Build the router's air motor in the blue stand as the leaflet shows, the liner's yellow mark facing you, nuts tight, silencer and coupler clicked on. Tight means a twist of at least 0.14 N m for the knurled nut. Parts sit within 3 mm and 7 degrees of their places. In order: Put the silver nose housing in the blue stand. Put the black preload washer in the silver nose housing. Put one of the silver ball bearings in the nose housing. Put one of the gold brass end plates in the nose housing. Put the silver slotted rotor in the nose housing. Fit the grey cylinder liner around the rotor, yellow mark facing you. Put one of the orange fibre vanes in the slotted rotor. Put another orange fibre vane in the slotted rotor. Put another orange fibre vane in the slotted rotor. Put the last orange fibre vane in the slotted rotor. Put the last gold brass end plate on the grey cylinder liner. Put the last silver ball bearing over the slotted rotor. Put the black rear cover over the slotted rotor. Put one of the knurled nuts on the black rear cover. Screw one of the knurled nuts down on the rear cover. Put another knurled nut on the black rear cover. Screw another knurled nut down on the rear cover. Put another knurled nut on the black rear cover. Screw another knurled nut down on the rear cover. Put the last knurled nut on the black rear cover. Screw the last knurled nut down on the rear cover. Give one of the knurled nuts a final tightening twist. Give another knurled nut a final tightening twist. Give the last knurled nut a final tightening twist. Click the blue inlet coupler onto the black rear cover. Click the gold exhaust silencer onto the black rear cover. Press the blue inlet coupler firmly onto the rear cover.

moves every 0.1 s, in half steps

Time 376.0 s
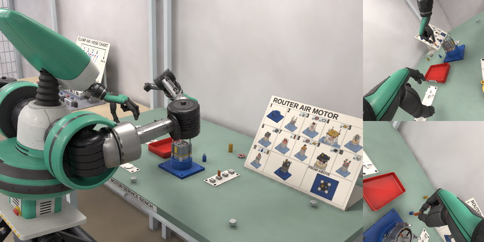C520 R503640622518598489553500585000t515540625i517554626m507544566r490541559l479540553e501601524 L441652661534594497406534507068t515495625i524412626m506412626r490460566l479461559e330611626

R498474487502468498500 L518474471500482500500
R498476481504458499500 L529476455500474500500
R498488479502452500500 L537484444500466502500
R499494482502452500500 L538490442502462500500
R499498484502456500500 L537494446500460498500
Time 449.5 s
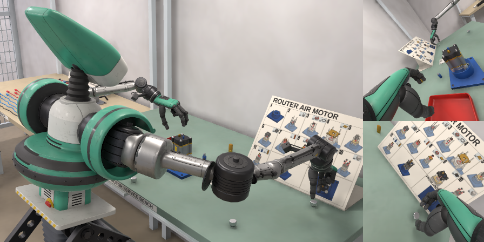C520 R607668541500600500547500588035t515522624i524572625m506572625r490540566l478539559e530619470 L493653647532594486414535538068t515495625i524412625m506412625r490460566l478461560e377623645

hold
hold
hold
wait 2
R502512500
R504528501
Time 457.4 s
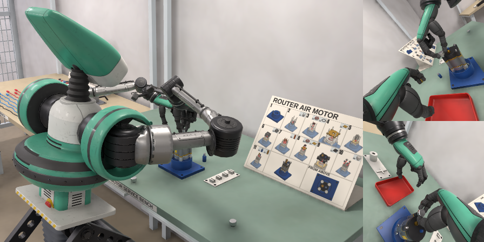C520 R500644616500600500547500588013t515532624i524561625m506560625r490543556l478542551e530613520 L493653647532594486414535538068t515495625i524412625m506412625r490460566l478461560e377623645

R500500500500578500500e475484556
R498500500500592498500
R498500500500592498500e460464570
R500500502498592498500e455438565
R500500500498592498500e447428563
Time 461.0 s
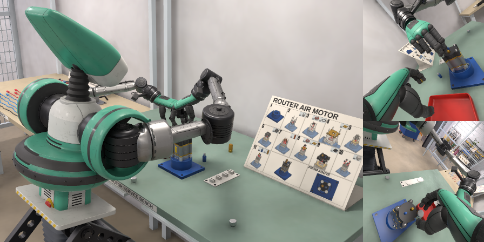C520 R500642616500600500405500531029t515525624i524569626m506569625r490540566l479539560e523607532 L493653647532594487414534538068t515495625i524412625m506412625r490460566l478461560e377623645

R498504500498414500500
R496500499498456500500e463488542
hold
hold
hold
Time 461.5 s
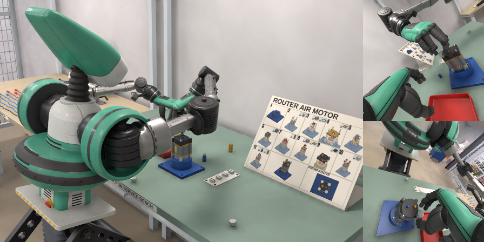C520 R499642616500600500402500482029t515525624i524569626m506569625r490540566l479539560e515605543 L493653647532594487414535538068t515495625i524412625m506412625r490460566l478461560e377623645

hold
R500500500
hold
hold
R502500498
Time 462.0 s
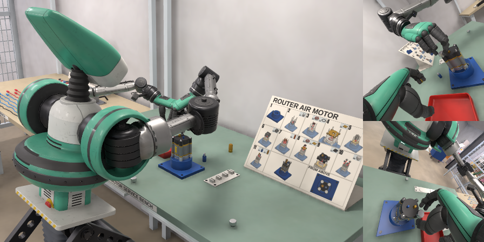C520 R500642616500600500402500483029t515525624i524569626m506569625r490540566l479539560e515605543 L493653647532594486414535538068t515495625i524412625m506412625r490460566l478461560e377623645

hold
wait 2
R500502498t500505500i500494500m500495500
R502504498
Ri500494500m500495500
Rt500504500i500495500m500495500
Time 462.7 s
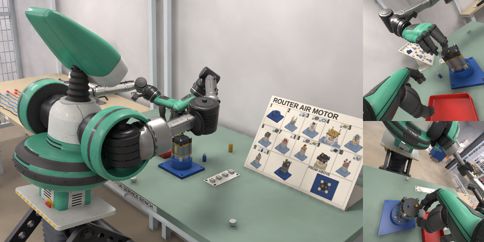C520 R500643616500600500402500483019t515529624i524563626m506565625r490540566l479539560e515605543 L493653647532594486414535538068t515495625i524412625m506412625r490460566l478461560e377623645

Rt500504500m500499500
R500500500500508500500t500504500i500499500
R502500500500546500500t500503499i499497499m500497499
R502500500500588498500t501510497i499493498m499493498r500500498l500500498e561506414
R500500498502608498500t501513496i498491497m499491497r500500497l501500497
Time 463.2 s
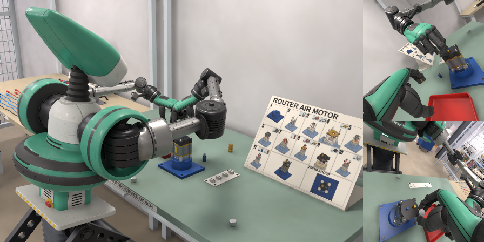C520 R500643616501600499401501516015t515532624i524562626m506563626r490540566l479539559e522606534 L493653647532594486414535538068t515495625i524412625m506412625r490460566l478461560e377623645

R500500498502612498500t501514495i498490496m499491496e554488398
R500500498502608500500t502515495i498489496m500491496r500500497l501501497
R502498500502604500500t502516494r500500497
R502498500502600500500m500491496l500500498e511450445
R500498498504596499500t502517494r500500497l500500498
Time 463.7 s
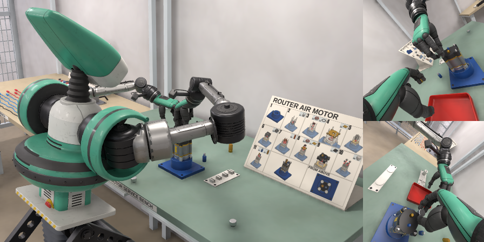C520 R500643616500600499460501592013t515533624i525560625m506562625r491540561l479540555e531599513 L493653647532594486414535538068t515495625i524412625m506412625r490460566l478461560e377623645

R500498498502592498500l500500498
R502498500500592498500
R502498500500596498500i497489496r499501498l500501498e484474528 Le500502500
R502498500502602498500
R502500500502608498500r500501498l500501498
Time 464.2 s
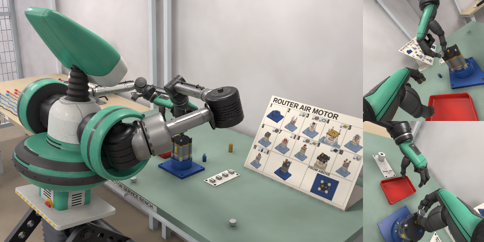C520 R500643616500600500547500588013t515533624i525560625m506561625r490541558l479541552e528589517 L493653647532594486414535538068t515495625i524412625m506412625r490460566l478461560e377623645

R500500502500612498500r500501499e453474583
R500500502500612498500e440470588
R500500502500612498500e434480587
R498500500498612500500m500492497r500501499l500501500
R498500502500610500500
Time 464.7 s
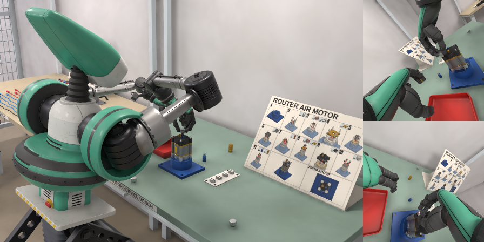C520 R499644616500600501600500503012t515533624i524560625m506561625r490542557l478541551e513585539 L493653647532594486414535538068t515495625i524412625m506412625r490460566l478461560e377623645

R496500501500602498500
R496500497498564498500
R496500497498522500500
hold
hold
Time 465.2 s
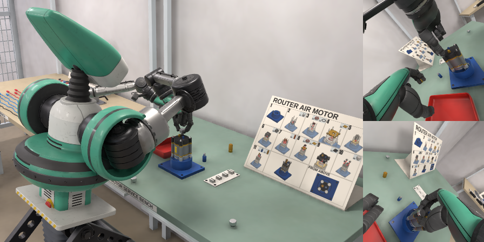C520 R499644616500600500589500454012t515533624i524560625m506561625r490542556l478542551e505589548 L493653647532594486414535538068t515495625i524412625m506412625r490460566l478461560e377623645

R498498498t502513496i498492497m500494497r500501500
Rt501504499i499497499m500498499
Rt500499500i500501500m500501500r500499500
R498496498500492500500t500499500i500501500m500501500r500499500
R500490498500454502500t500498500i500501500m500502500e510450469
R502488498500412502500t500498500i500501500m500502500e528428438
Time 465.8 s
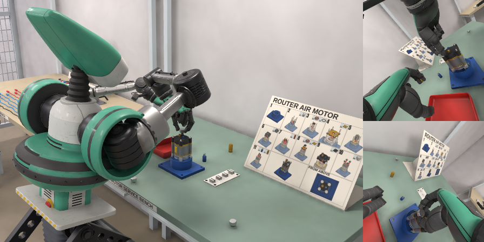C520 R499642616500600500597500477018t515530624i525562625m506564625r490542556l478542551e506585546 L493653647532594486414535538068t515495625i524412625m506412625r490460566l478461560e377623645

R503490496500392502500t500494500i500506500m500505500r500500501l500499501e554460423
R503496496500388502500i499506500r500498503l500500503e567494419
R504498499500388502500r500499506l500499504
R502500498500390502500l501497504e559514414
R500500498502390502500r500500503l501498504
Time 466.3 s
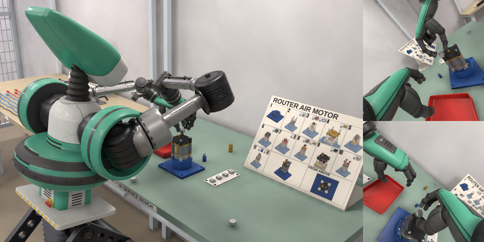C520 R500642616500600499568501573028t515525624i524568625m506569626r490540562l478540556e522581525 L493653647532594486414535538068t515495625i524412625m506412625r490460566l478461560e377623645

R500498500502390502500r500500502
R500498500502396502500r500500502l500500502e536542440
R502500498500402502500l500500502
R502500500500406502500r500500502
R502500502501408504500r500500502
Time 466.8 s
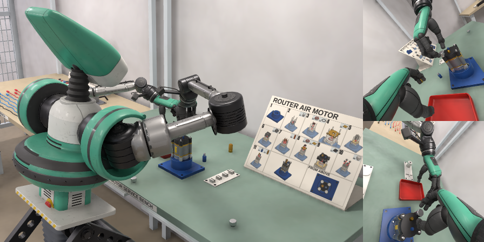C520 R500641615501600499481501598028t515525624i524568625m506569626r490540565l479539559e530592511 L493653647532594487414535538068t515495625i524412625m506412625r490460566l478461560e377623645

R502500502501406504500e505546517
R502500500500402502500
R502500502500400502500
R502502502497396504500e471532578
R500504500497390504500
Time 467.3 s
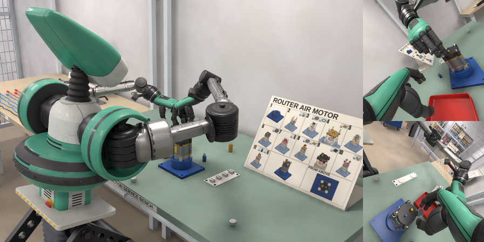C520 R501641616501600500409501542028t515525624i524568625m506569626r490540566l479539559e528603524 L493652647532594487414534538068t515495625i524412625m506412625r490460566l478461560e377623645

R498504502500388502500
R498508502498396502500e428500600
R498504500498436502500
R498500498498476500500
hold
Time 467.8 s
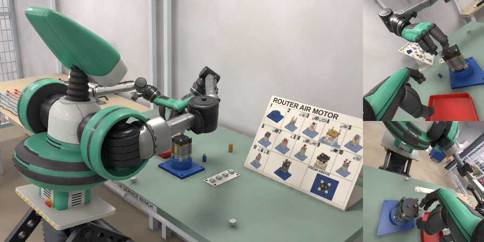C520 R500643616499600500402499482028t515525624i524568625m506569626r490540566l479539559e515604543 L493653647532594486414535538068t515495625i524412625m506412625r490460566l478461560e377623645

hold
R500502500t500501501i500497500m501497500
R500504502t500507501i500495500m501494500
Rt500509501i500495500
Rt500506500i500494500m500494500
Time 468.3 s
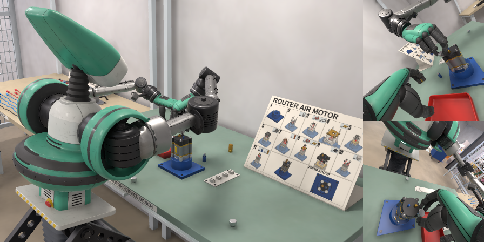C520 R500643616500600500402500482018t515531625i524564626m507564626r490540566l479539559e515604543 L493653647532594486414535538068t515495625i524412625m506412625r490460566l478461560e377623645

Rt500502499i500499499m500498499
R500500498500508500500t501508497i499496499m499495498r500500499l500500499
R502500498500548498500t502515495i499494498m499493497r500500497l501500497
R502500498500590498500t502519493i499492497m499491496e564502413
R501500496502608500500i499491497r500500497
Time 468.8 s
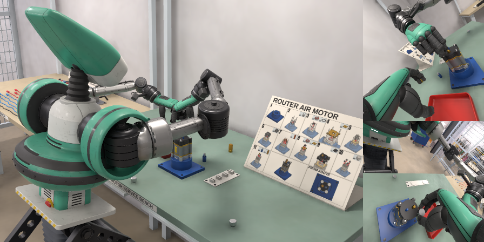C520 R500643616501600499404501527013t514534624i524563625m506562625r491540563l479539557e522605534 L493653647532594486414535538068t515495625i524412625m506412625r490460566l478461560e377623645

R501498496502610500500t502518494i498489497m500491496r499500497l500500498e552484400
R498498498502610500500t503517494l500500498
R498498500502608500500m500490496r500500497l500501498e520446427
R498498500502600500500r500501497l501501498
R500498498502594498500
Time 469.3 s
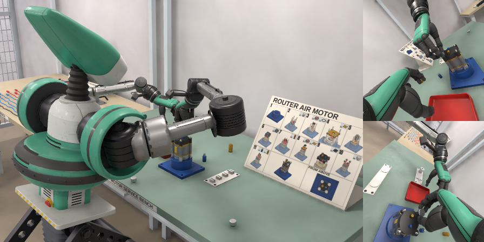C520 R500643616500600499469501595013t514534624i524562625m506562625r490541559l479540554e531595513 L493652647532594486414535538068t515495625i524412625m506412625r490460566l478461560e377622645

R500498500502590498500r500501497l500501498e485436491
R500498500500590500500
R500498500500590500500
R500498500500598498500r500501499l500501499e463448546
R502498500500608498500
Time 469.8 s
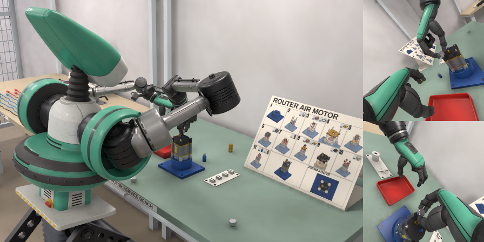C520 R500643615499600500554501584013t515533624i524562625m506561625r490542557l478542551e524580516 L493653647532594486414535538068t515495625i524412625m506412625r490460566l478461560e377623645

R502498502500612498500e444464579
R500500502500612498500m500492497r499501499
R500500502500612498500e436494587
R498500502498612498500
R498500502498612498500
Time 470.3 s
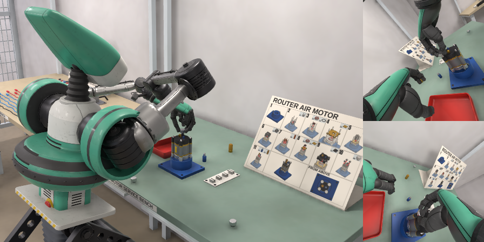C520 R499644616500600500600500495013t514533624i524561625m507561625r490543556l478542551e509576538 L493653647532594487414535538068t515495625i524412625m506412625r490460566l478461560e377623645

R496500501500606500500e458554571
R496500499500568500500
R498500500500526502500t504517495i498492497m499493497
hold
R498500498
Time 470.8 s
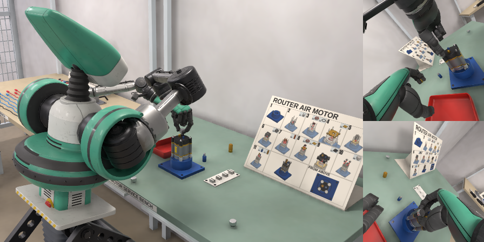C520 R499644616500600500589500455013t514533624i524562625m506561625r490543556l478542551e503583548 L493653647532594487414535538068t515495625i524412625m506412625r490460566l478461560e377623645

Rt503513496i498493498m500494498
Rt501505499i499497499m500498499e504508503
R498498498t499499500i500499500m500501500e508514500
Rt499498500i500501500m500501500e508514500
R500496500500494500500t499498500i500501500m500502500
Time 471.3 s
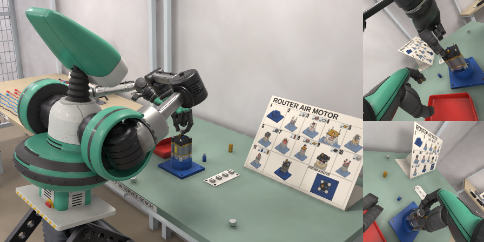C520 R499644616500600500589500455017t514531624i524564626m506563626r490543556l478542551e504586548 L493653647532594486414534538068t515495625i524412625m506412625r490460566l478461560e377623645

R500492500500458500500t500498500i500502500m500503500
R502490498500416500500t500496500i500504500m500506500r500500501l500500501e540470451
R503490496500394502500t501495500i500505500m500506500r500500503l500498503
R503494496500390502500m500504500r500499504l501497504
R502500498500390502500t501497500r500498507l500499504
